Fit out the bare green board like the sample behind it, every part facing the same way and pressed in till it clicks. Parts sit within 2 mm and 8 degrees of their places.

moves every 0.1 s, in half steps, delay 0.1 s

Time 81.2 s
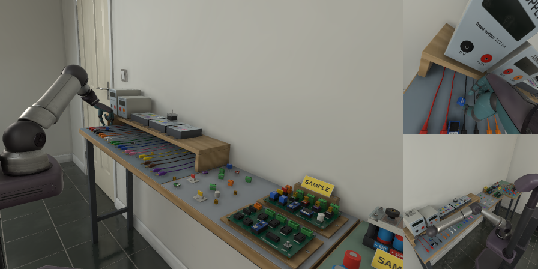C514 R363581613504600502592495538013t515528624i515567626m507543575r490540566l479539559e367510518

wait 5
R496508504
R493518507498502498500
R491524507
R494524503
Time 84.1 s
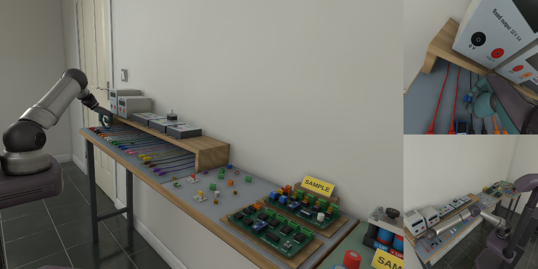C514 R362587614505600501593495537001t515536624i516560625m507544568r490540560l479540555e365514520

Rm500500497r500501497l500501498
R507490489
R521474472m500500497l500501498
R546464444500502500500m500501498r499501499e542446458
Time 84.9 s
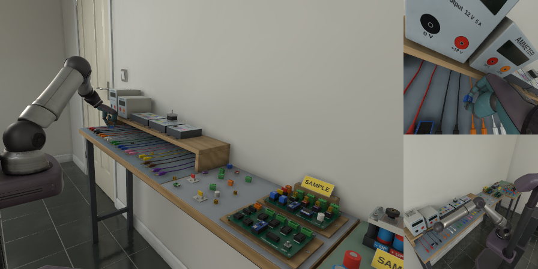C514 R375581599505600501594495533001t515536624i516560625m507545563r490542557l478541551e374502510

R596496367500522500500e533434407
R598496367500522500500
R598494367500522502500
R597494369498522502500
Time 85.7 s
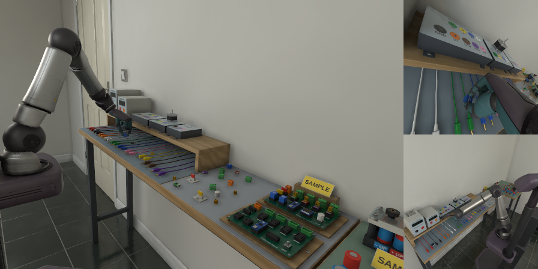C514 R409580553505600500600495507001t515536624i516560625m507545563r490542556l478542551e381480476

R595494369500522500500
R595494369500522500500
R595494369500522500500
R596496367500522500500
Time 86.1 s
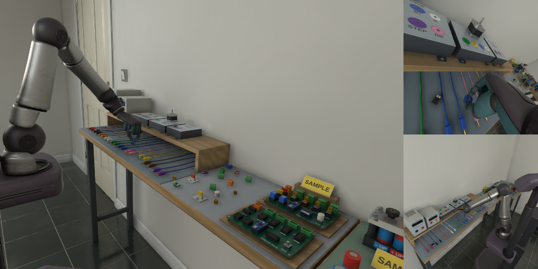C514 R426579530505600500600495494001t515536624i516560625m507545563r490542556l478542551e377475463

R596496367500524500500
R595496369500524500500
R595494369498522500500
R595494369498522500500
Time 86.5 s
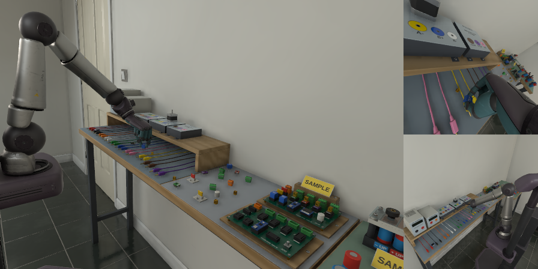C514 R443579507504600500598496480001t515536624i516560625m507545563r490542556l478542551e373473454

R595494369500522500500
R595496369500522500500
R597496369500522500500
R597496369500522498500e538506486
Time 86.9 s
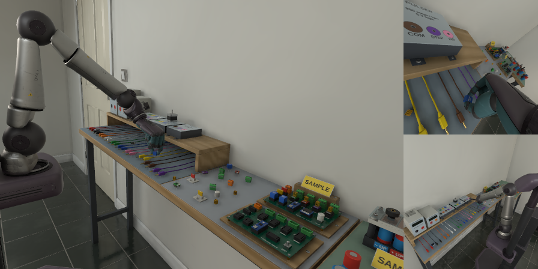C514 R460578484503600499594497467001t515536624i516560625m507545563r490542556l478542551e373473452

R595496369500522498500t505528487m500500499r500501500
R596496367498522498500
R595494369498522500500
R595494369498522500500
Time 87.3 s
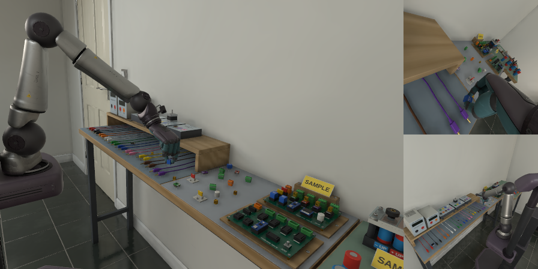C514 R478577461503600498589496455001t516536624i516560625m507545562r490543556l478542551e381475449

R595496369500522498500
R595496369500522498500e571528469
R595496369500522498500e574534463
R593494369500522498500e576540459
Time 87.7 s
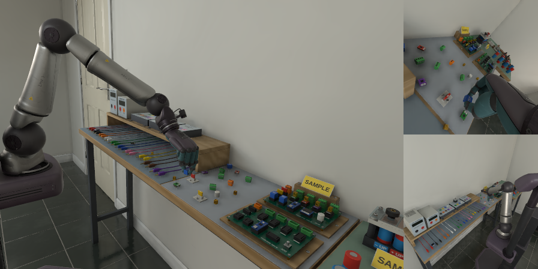C514 R495577438503600498582496443001t516536624i516560625m507545562r490543556l478542551e393478446

R593494371500522498500e576546459
R593494371498522498500e579552456
R593496373498522500500
R586496380498520500500
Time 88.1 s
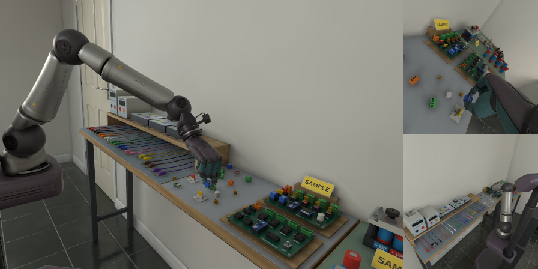C514 R512576415503600497574496433001t516536624i516560625m507545562r490543556l478542551e406486438

R577496391500518498500
R565498410500516498500
R551502427500512498500
R535508449498508498500
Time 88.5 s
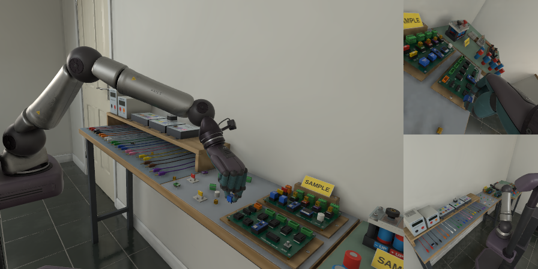C514 R526576397502600497566497425001t516536624i516560625m507545562r490543556l478542551e419498430

R521514470498506498500
R509512487
hold
hold
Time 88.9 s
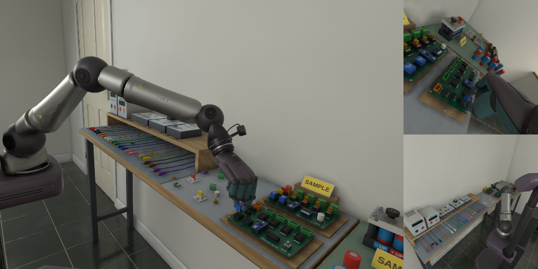C514 R530579391502600497563496423001t516536624i516560625m507545562r490543556l478542551e424504428

hold
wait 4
R496498504
hold
hold
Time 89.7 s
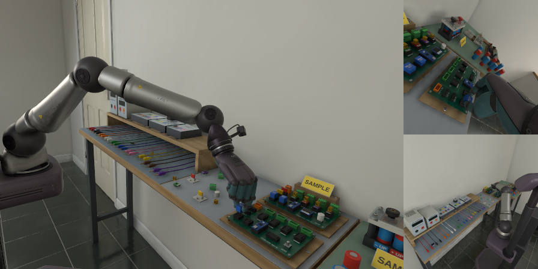C514 R530579391503600496563496423001t516536624i516560625m507545562r490543556l478542551e424504428

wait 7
R494500499500498500500
R494504501502496500500
R494504501
R496504502
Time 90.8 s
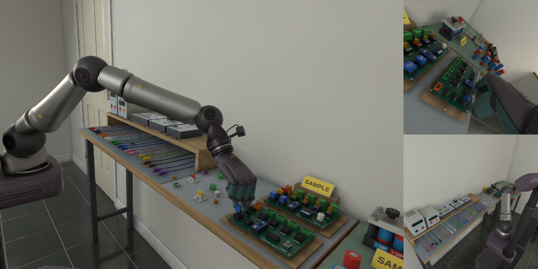C514 R529579392503600497564496423001t516536624i516560625m507545562r490543556l478542551e424504428

R496504500
R496504500
R496504500
R498502500
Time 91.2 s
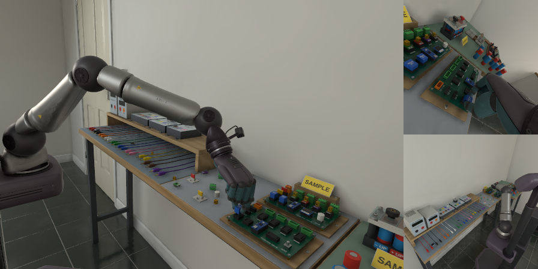C514 R529580392502600497565496424001t516536624i516560625m507545562r490543556l478542551e424504428

R498502502
hold
hold
hold
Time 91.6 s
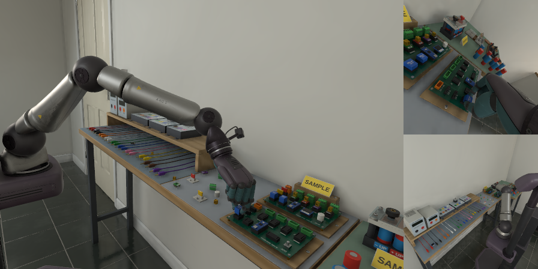C514 R529581392503600497565496424001t516536624i516560625m507545562r490543556l478542551e424504428

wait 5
R496500500500500498500
R496502500502498498500
R496504500
R496506500
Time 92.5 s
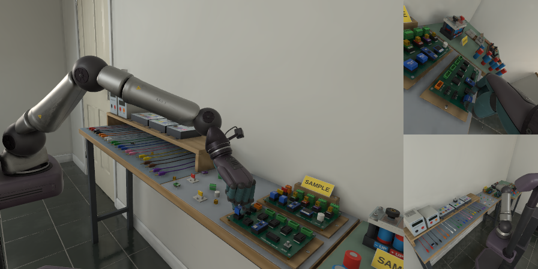C514 R529581392503600498565496424001t516536624i516560625m507545562r490543556l478542551e424504427

R498506500
R498506500
hold
R496506502
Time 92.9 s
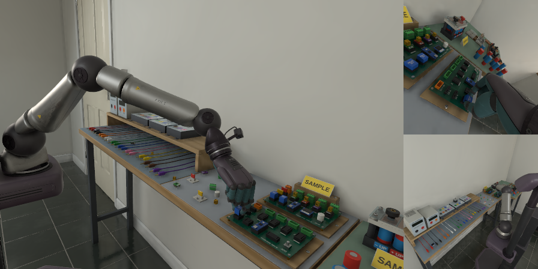C514 R529581392504600498565496424001t516536624i516560625m507545562r490543556l478542551e424504427

hold
R496508502
R496508500
Rt503528487
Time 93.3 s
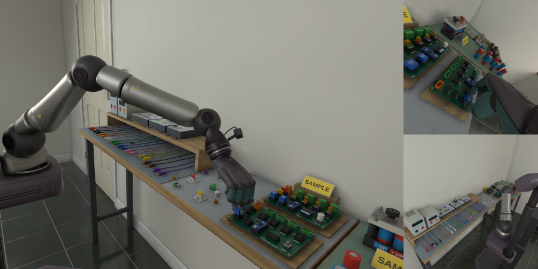C514 R529581392504600498565496424001t516536624i516560625m507545562r490543556l478542551e424504427

hold
R496510500
R496516502
R496524502
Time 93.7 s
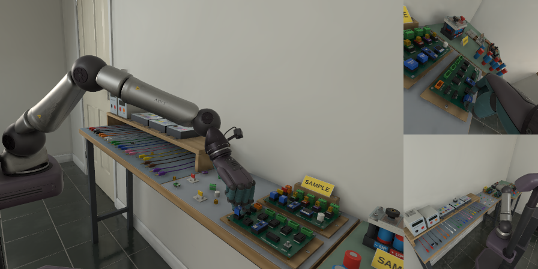C514 R529581392504600498565496424001t516536624i516560625m507545562r490543556l478542551e424504427

R496530502502502502500
R494536501e507512491
Re507512491
R494532501502500504500
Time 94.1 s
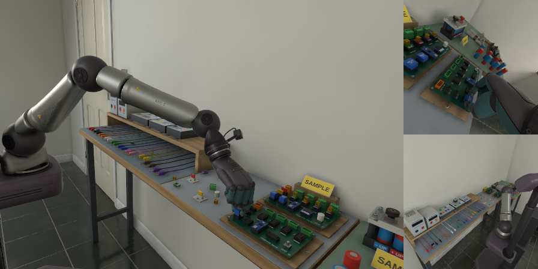C514 R529582392504600498565496424001t515536623i516560625m507545562r490543556l478542551e424504427

hold
hold
R496512500500500502500
R498498500t502521492i504477491
R498496500t500507498i501492498
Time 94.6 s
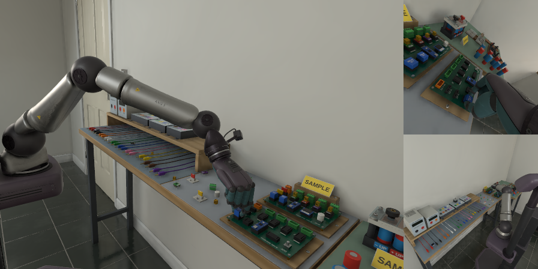C514 R529582392504600498565496424001t516536623i516560625m507545562r490543556l478542551e424504426

Rt500499500i499501500
Rt499498500i497503500
Rt500498499
hold
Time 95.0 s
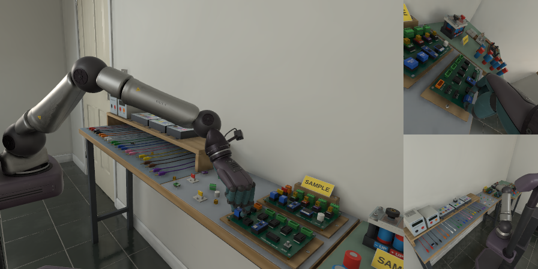C514 R529582392503600498565496424005t516533624i515563626m507545562r490543556l478542551e424504426

R498498500500500498500
Rt500498500m500500502r500499502l500499501
Rt499498501m500499505r500498503l500498503
Rm499499508r500497504l501498506
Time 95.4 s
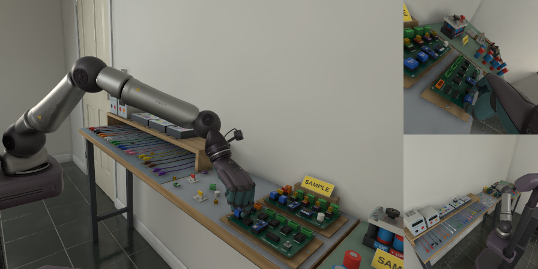C514 R529582392504600498565496424007t516532623i515563626m507545563r490542557l478541552e424504426

Rt500499501m499500505r500499506l500500504
Rm500500503r500499505l500500502
Rm500500502r500500504l500500502
Rm500500502
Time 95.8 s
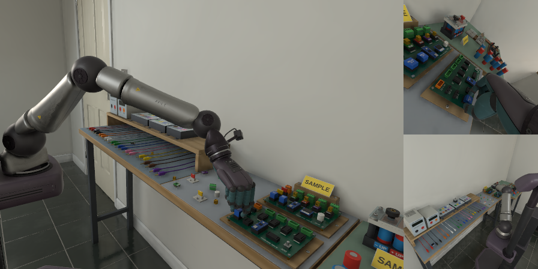C514 R529582392504600498565496424008t515530624i515564626m507544570r490540564l478540556e424504426

R496496500m500500502r500500502
R496486500m500500502l500500501
R498476500m500500502
R498474500m500500502
R498480500l501499501
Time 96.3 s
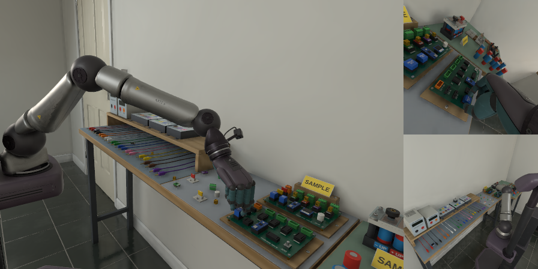C514 R529581392504600498565496424008t515530624i515564626m507543573r490540566l478540558e423503426

R498488500
hold
hold
hold
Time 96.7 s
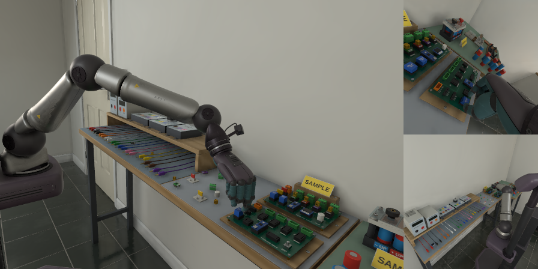C514 R529578392504600498565496424008t515530624i515564626m507543574r490540566l479539559e423503426

Rt500498500i500502500
Rt499490502i499513502
Rt499475502i499527501
Rt500465499i500535498
Rt501469497i501528496
hold
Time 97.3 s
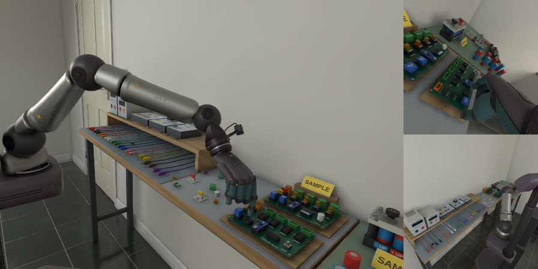C514 R529578392504600498565496424045t514507626i514590627m507543574r490540566l479539559e423503426

Rt500492498
hold
hold
hold
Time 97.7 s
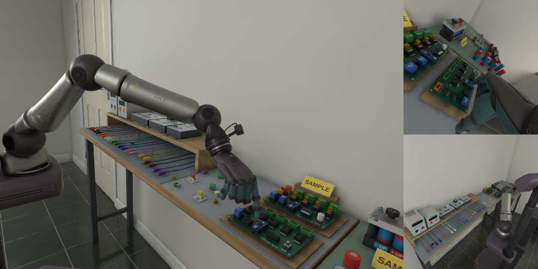C514 R529578392504600498565496424071t515488623i515605624m507543574r490540566l479539559e423503426

hold
R482484516500496500500t500515501i500484500
R466472537500492500500t500516500i500483498
R439474572500484500500t500514497i500485494
R416488600500478502500t500510491i501487483
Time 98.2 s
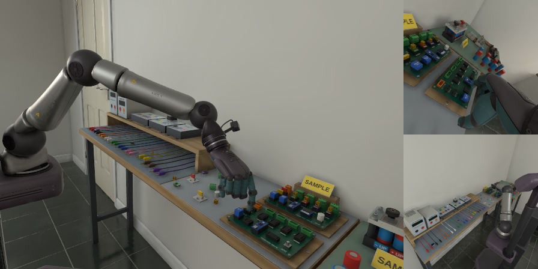C514 R526576395504600498567496426049t515502624i515589623m507543574r490540566l479539559e420500427

R400498617500474502500t501512484i501489486
R395502622500474502500t501510486i501490491e413430542
R393502622500474502500t500511491i500497498e412438537
R393502624500472502500t500503497i501496500e414446536
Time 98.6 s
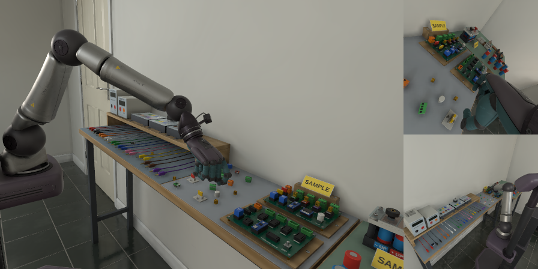C514 R509575416504600498578496437028t516516608i516574608m507543574r490540566l479539559e407487435

R393502626500472502500t500505499i500497500e414454536
R393504624500472502500t500502499i500496499r500500499
R395504624500472502500t500502500i500499500r499500500
R395504622500472502500t500503499i501495498m500500499r500500499l500500499
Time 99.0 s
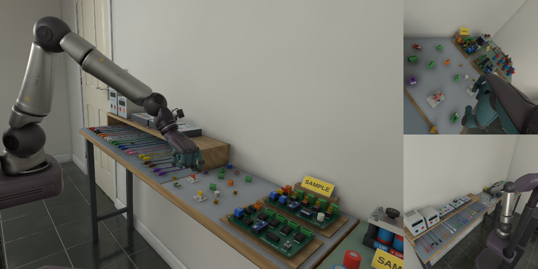C514 R491576438504600498587496451020t516522606i517571607m507543574r490540566l479539559e391478442

R395502622500472504500t501500500i500501500m499500500r500500501l500500501
R395502622500472504500l500500501
R395504624502474502500t500499501m500500501
R395504622502474502500
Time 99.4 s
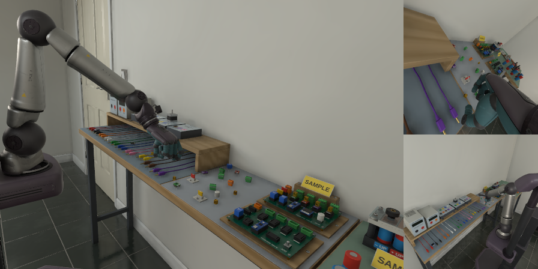C514 R473576460503600498594497467020t517522606i517571607m506543574r490540567l479539560e377474446

R395504622500472502500r500500499
R397504622500472502500
R397504622500472502500
R397504622500472502500
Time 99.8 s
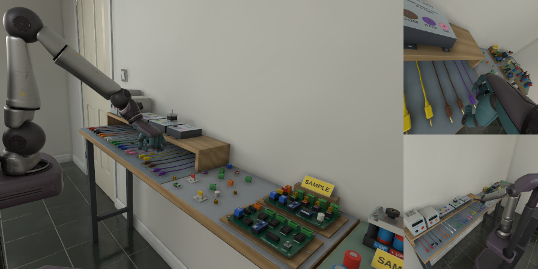C514 R454577482502600498598497483020t517522607i517571607m506543574r490540566l479539560e367472447

R397504622500472502500
R395504622502474504500
R397504622502474502500
R397504622502472502500
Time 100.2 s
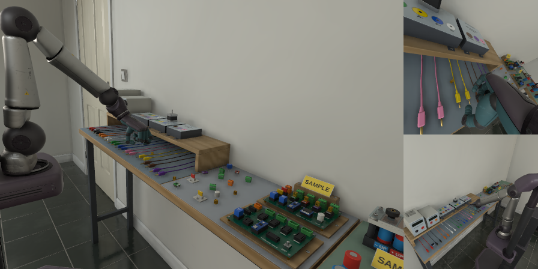C514 R436578504502600499600498499020t517522607i517571607m506543574r490540566l479539560e364472448

R397504622500472502500
R397504622500472502500e543506532
R395502622502472502500e550510541
R397502622502472502500e553514552
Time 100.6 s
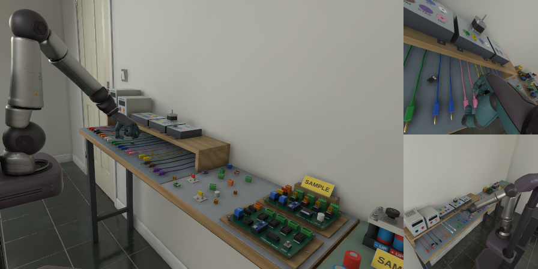C514 R418579526501600498599499516020t517522607i517571607m506543574r490540566l479539560e368472452

R397502622502472502500
R397504622502472502500
R395504622502472502500
R396504620502474502500
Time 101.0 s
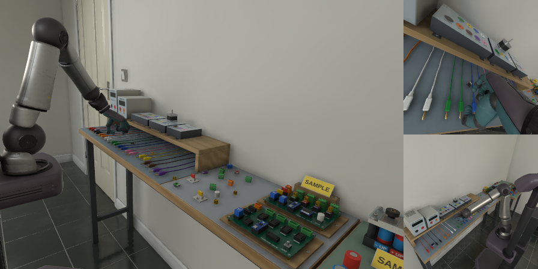C514 R400579548501600499595500533020t517522607i517571607m506543574r490540566l479539560e377475463

R396502620500472502500
R398502620500472502500e520546600
R398502620502472502500e512550602
R398504620502474502500e502556601
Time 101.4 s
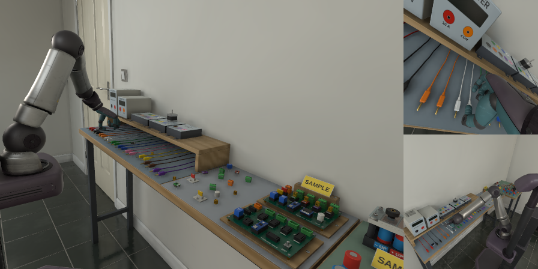C514 R381580570500600498588501548020t517522607i517571607m506543574r490540566l479539560e382482479

R398502618502474502500e488560599
R400504617502474500500e478562596
R409506606502478500500e471562590
R420510593502484500500e468560579
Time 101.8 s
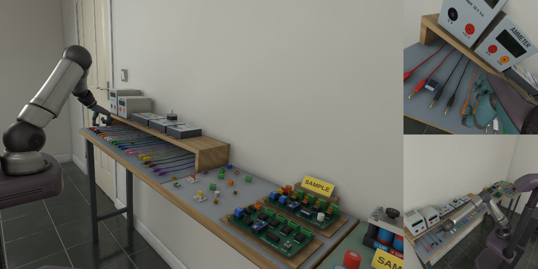C514 R364581591499600499579502561020t517522607i517571607m506543574r490540566l479539560e381492497

R434514574
R448516555
R466516535
R482516518
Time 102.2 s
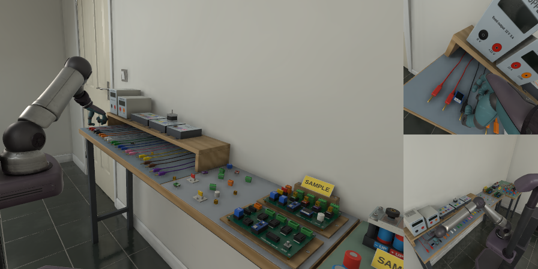C514 R352584604499600499576502565020t517522607i517571607m506543574r490540566l479539560e375502510

hold
R498504500
hold
hold
hold
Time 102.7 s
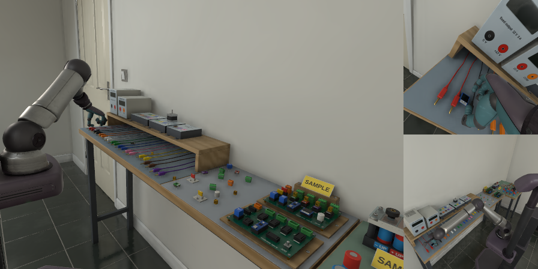C514 R351586606499600499576501565020t517522607i517571607m506543574r490540566l479539560e373504512

R500498498
hold
R502498496
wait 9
R498500498
R498504500
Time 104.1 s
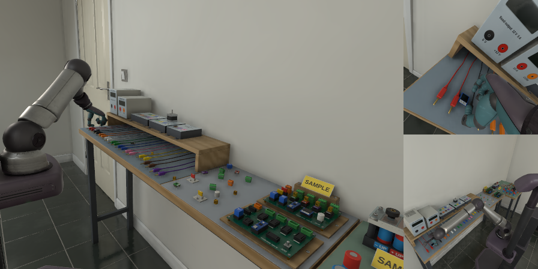C514 R351586606499600499576501565020t517522607i517571607m506543574r490540566l479539560e373504512

R496508502
R496510504
R496510504
R498510502
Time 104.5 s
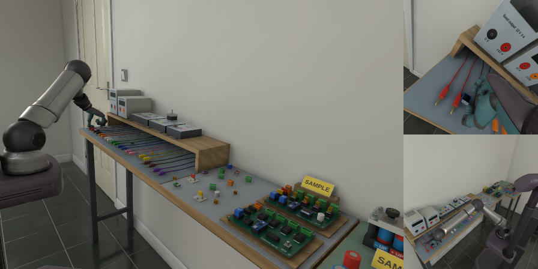C514 R350588606499600499576501565020t517522607i517571607m506543574r490540566l479539560e373505513

R498510500500498500500
R498512498
R498512498
R500512496
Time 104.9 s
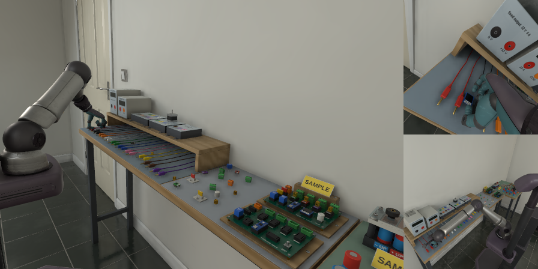C514 R350590607499600499575502566020t517522607i517571607m506543574r490540566l479539560e372506514

R500510496
R500508496
R500506498
R500506498
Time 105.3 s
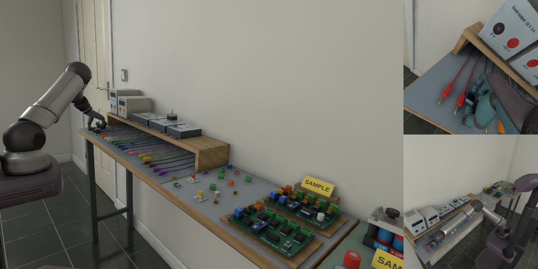C514 R350592607499600499575502566020t517522607i517571607m506543574r490540566l479539560e372507514

R500506498
R498506498
R498506498
Ri500500501
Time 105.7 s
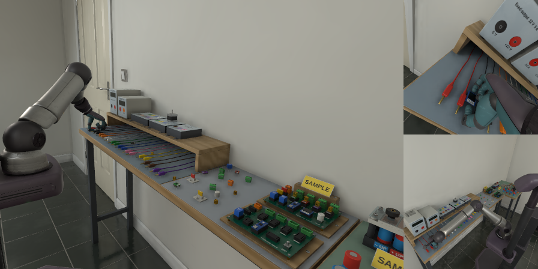C514 R350593607499600499575501566020t517522607i517571607m506543574r490540566l479539560e372507515

R500498498
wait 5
R498494496
R499488494
R498488496i499501501
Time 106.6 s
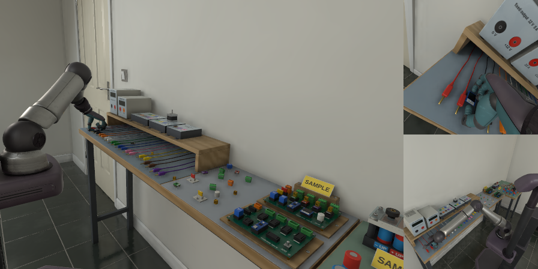C514 R350593607499600499575502566020t517522607i517571608m506543574r490540566l479539560e372507515

hold
Ri500500499
Ri500499499
hold
hold
R500496498
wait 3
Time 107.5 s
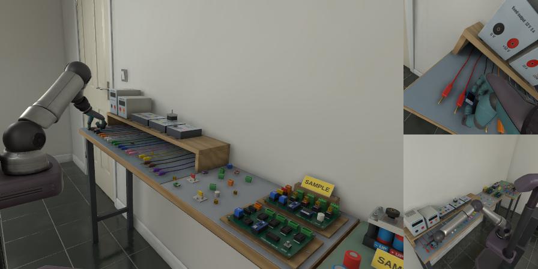C514 R350591607499600499575502566020t517522607i517571607m506543574r490540566l479539560e372507514

hold
Rt501505500i501495500
hold
Ri501495500
Rt500502500i500495500
Rt500502500i500495500
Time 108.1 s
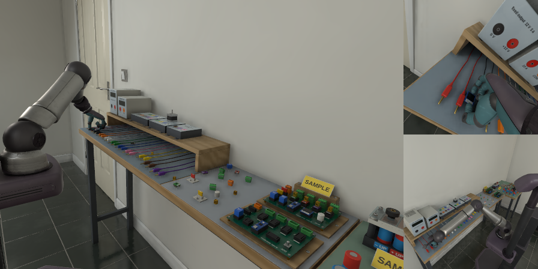C514 R350591607499600499575502566013t517527607i518566607m506543574r490540566l479539560e372507514

Rt500498500i500499500l500500499
Rt500501499i500498499m500500499r500500499
Rt500502498i501498498m500500497r500500497l501500497
Rt500504498i501496498
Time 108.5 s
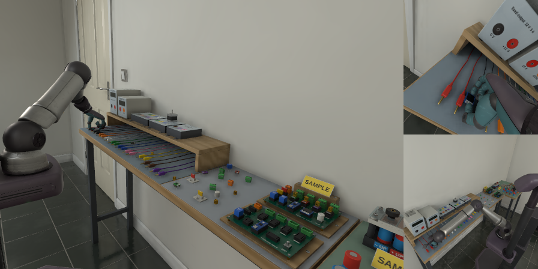C514 R350591607499600499575502566012t517526607i518564608m506543574r490540565l478539559e372507514

Rt500504499m500500497r500500497l501500497
Rm500500497r500500497
Rm500500497r500500497l500500498
Rm500500497r500501498l500501498
